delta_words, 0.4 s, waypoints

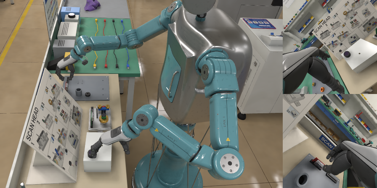R -322 872 1135, 0 100 0, -99 0 -13, 23, tips 15 28 125, 21 66 126, 4 66 125. L -41 788 603, -1 100 0, 99 1 12, 96, tips 15 12 123, 21 -106 124, 4 -107 125. Base. Camera 1775, 6 64 77, 100 -9 0

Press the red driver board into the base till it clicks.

R down 40 near 10 cw 1 open 4t500497500i500503500m500502500 L right 0t500500500m500500500 B500500500
